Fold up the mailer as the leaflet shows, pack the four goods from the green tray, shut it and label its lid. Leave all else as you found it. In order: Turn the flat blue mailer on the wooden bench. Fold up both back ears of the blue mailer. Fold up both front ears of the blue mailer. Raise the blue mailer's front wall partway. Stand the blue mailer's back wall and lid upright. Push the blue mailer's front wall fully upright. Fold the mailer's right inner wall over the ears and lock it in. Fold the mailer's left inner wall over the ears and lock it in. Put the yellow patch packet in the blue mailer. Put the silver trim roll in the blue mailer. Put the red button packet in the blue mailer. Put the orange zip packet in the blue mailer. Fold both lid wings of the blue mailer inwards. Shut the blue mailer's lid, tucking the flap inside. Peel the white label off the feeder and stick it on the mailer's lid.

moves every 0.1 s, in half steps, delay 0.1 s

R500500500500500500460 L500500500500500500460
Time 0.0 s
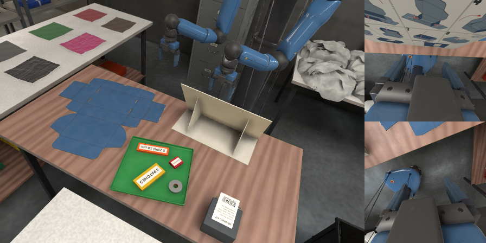C545 R501676547500600500417500555094e572639575 L567668473500600500417500555094e637632504

R514504480500496500460 L522502504499494502460
R533510449500488500460 L559508511498484504460
R546512431500482500500 L584512514498478504460
R551512425500480500500 L592512515499478502460
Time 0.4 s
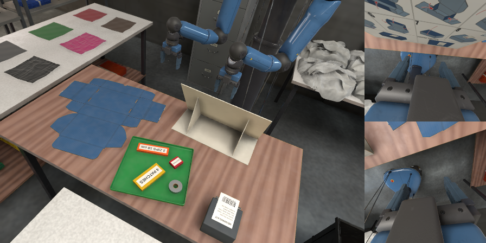C545 R507678537500600501413500549081e574640575 L578670475498600499411499546064e648636508

R550512424498482499460 L590512516500478500460
R546514427498482499460 L587512517500478500460
R544514426498482499460 L585514516500476500465
R544514426498482499462 L586514514500476500500
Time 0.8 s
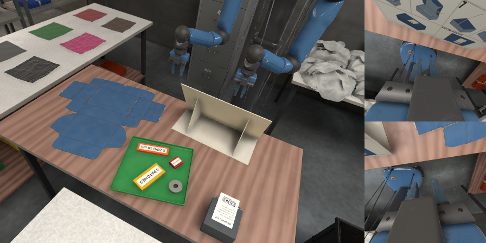C545 R518681521500600500407500536023e575640573 L598672479497600498405498530006e665640516

R547514425498482499500 L586512514501478498500
R549514426500482500500 L586512514504478495500
R537510447500486500500 L563510512504484495500
R516504476 L528504507
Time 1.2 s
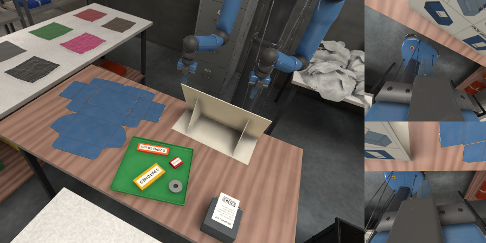C545 R527684506500600501403499523000e574639569 L615675482499600500401499515000e679639525

L504500502499498497500
R497500501498500499500
L497500501500500500500
B501498499
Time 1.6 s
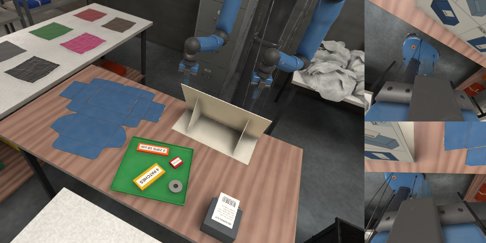C545 R527684506500600500403500523000e574639569 L615675483500600500401500514000e679639525

B505494496
B509489492
B514483489
B519478485
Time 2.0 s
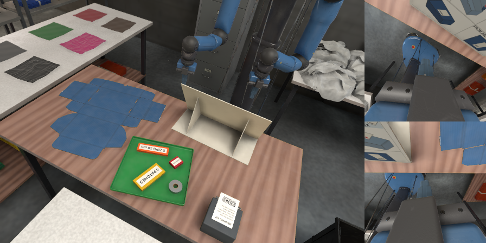C545 R522683507500600500403500525000e568639570 L609675482499600500401499516000e673639524

B523472481
B526468478
B529464476
B532461473
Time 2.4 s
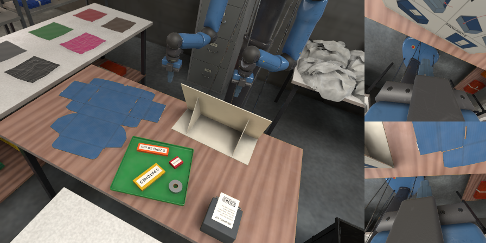C545 R499684513500600500405500531000e551639573 L585675483500600500403500523000e652639520

B534457471
B535455470
B537453468
B538451467
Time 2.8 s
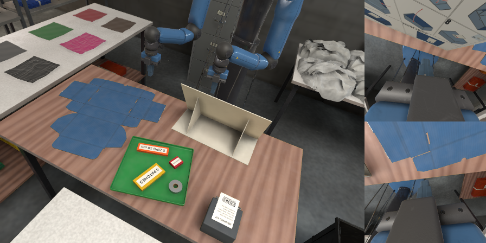C545 R470684525500600500408500540000e527639579 L552675486500600500405500532000e623639517

B538451467
B538451467
B538452468
B537454469
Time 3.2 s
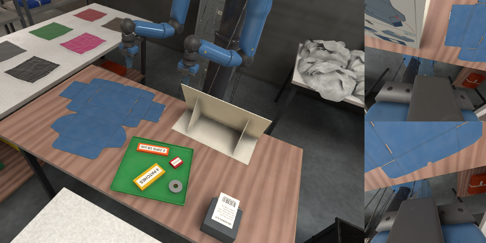C545 R439684540500600500413500549000e501639588 L517675494500600500409500541000e590639517

B535457470
B533459472
B530462474
B527466477
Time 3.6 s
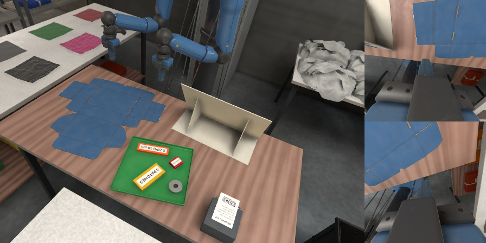C545 R414684556500600500418500557000e480639598 L487675502500600500413500549000e562639519

B523471480
B520476483
B516481487
B511487491
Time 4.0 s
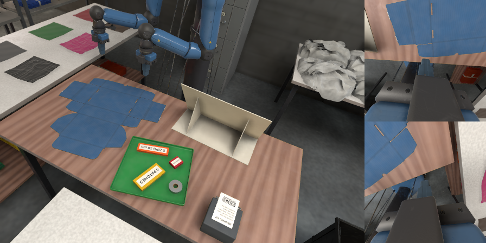C545 R399684567500600500421500561000e468639605 L470675510500600500416500554000e546639522

B507492494
hold
hold
hold
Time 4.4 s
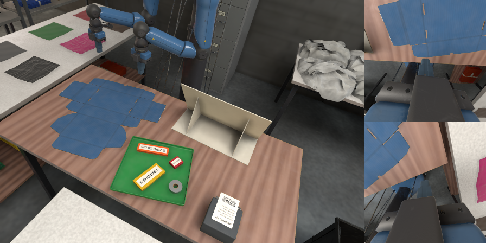C545 R397684568500600500421500562000e466639607 L467675511500600500416500554000e543639522

R503504499 L503504499
R500520500e500518500 L500518500e500518500
R497536501e500536500 L497536501e500536500
R497546501e500544500 L497546501e500544500
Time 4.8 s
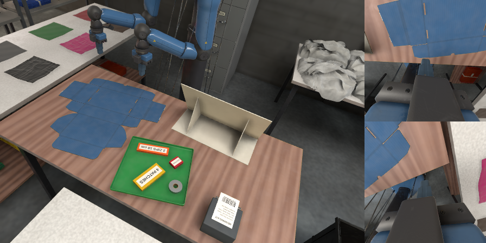C545 R397688568500600500421500562000e466643607 L467679511500600500416500554000e543643522

R498546499e500542500 L500548500e500542500
R500542500e500542500 L502544501e500542500
R502530501e498542499 L502530501e496542498
R502514501e498526499 L500512500e496526500
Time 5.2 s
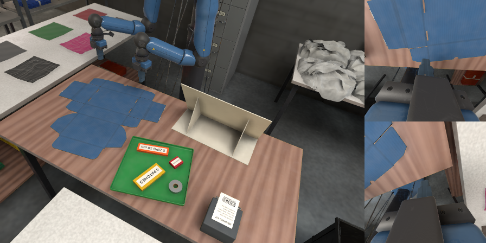C545 R397697568500600500421500562000e466652607 L467689511500600500416500554000e543652522

R500502500
hold
hold
hold
R496510467500492500500 L508518488500492500500
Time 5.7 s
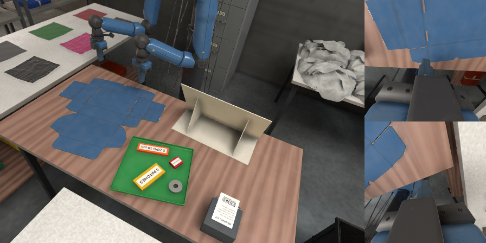C545 R397698568500600500421500562000e466653607 L467689511500600500416500554000e543653522

R489520435500484500500 L515536478500486500500
R484522422500482500500 L517544473500484500500
R484520422500482500500 L516542472500484500500
R486520422500482500500 L515542474500482500500
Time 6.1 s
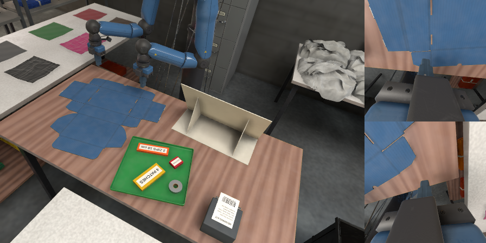C545 R395702555500600500415500553000e458651600 L470697506500600500411500546000e547653524

R487522425498482499500 L515540474500482500500
R487522425497482501500 L517540475500484500500
R486520422499482502500 L517542475498484499500
R486520422500482500500 L516542476498484499500
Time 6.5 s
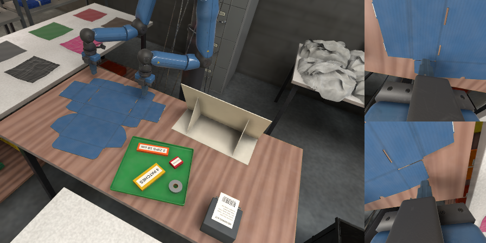C545 R392707538500600500409500540000e450647589 L473706500500600501406500534000e549652527

R487522425500482500500 L513540477500486500500
R488524432498482499500 L509532486499490502500
R489526444497486501500 L504524495
R492530465499492502500 L501522498
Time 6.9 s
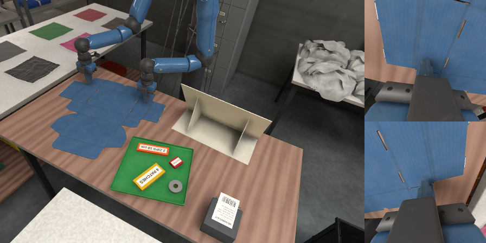C545 R389712522501600500404500528000e443641578 L476714496500600500403500525000e549652528

R499530488 L500520500
R500520500 L500514500
hold
hold
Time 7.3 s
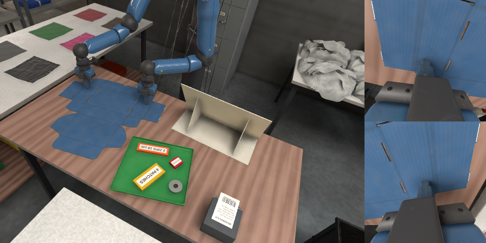C545 R388716519499600500403499525000e441638575 L476715496499600499403499525000e549652528

R510514529501514498500 L494514488501514498500
R519512558501528498500 L487514476501528498500
R527514573501534498500 L482514467500534500500
R529512569501534498500 L481514466500534500500
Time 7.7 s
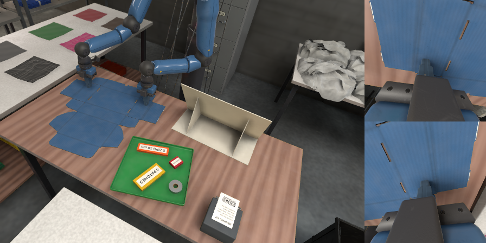C545 R391715526499600499407500538000e447645584 L474715493500600500407500537000e546653527

R533514566501532498500 L476514466500534500500
R533514565503532499500 L473514467500534500500
R537514562504534497500 L469514467500532500500
R536514559504534497500 L465514470500532500500
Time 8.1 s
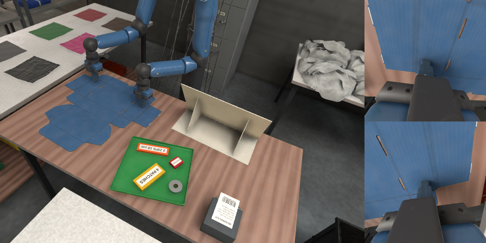C545 R397715539499600499419500559000e457650595 L470715487500600500419500559000e539654524

R540514557504534497500 L462514473500534500500
R542514556502534496500 L459514474500534500500
R544514552502532496500 L458514476500534500500
R543514549504530497500 L458514478500532500500
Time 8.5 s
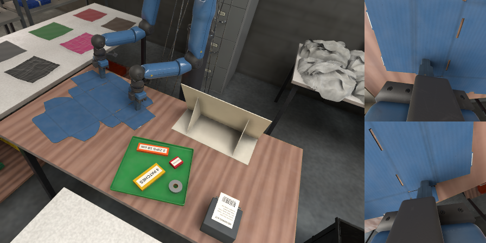C545 R405715550499600499436501577000e466653604 L463715482500600500436500577000e531654520

R529514532504520497500 L471514486500520500500
hold
hold
R504512506
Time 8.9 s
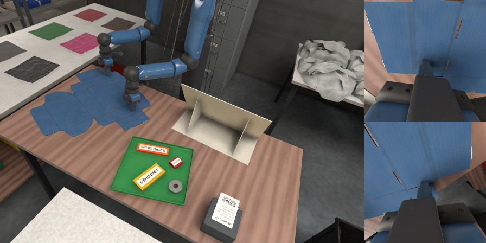C545 R409715555499600499446500584000e469654607 L459715480500600500445500584000e528654518

R505512507501502498500 L495512497500502500500
R520514514501508498500 L493514497500508500500
R534516523501512498500 L492516494500514500500
R542516524504514497500 L492516494500516500500
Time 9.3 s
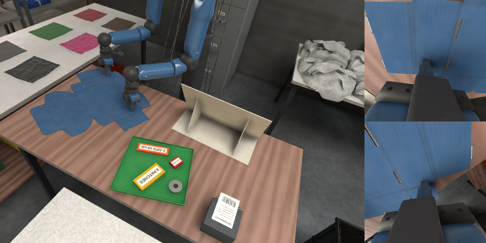C545 R411715556499600499449500586000e472654609 L458715480500600500448500586000e527654518

R542516524504516497500 L492516494500514500500
R530516516 L495516496500510500500
R515516510502504496500
hold
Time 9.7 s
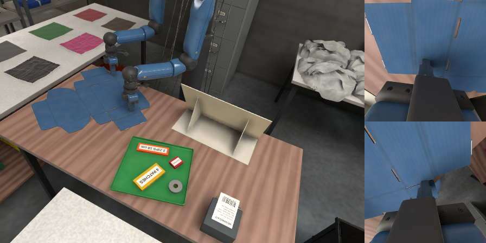C545 R416715559498600499456500590000e476654613 L457715479500600500456500590000e526654517

L498516499
R503512504 L497512496
R483492494502498496500 L489494486500498500500
R457474484501496498500 L476474471500496500500
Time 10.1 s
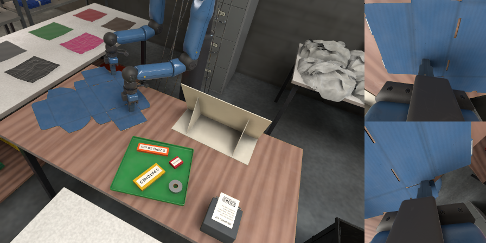C545 R416715559500600500456500590000e475654612 L457715479500600500456500590000e526654517

R428476470500494500500 L460474454500494500500
R412490462500492500500 L452490444500492500500
R406498460500490500500 L449502440500490500500
R406500460500490500500 L448502437500490500500
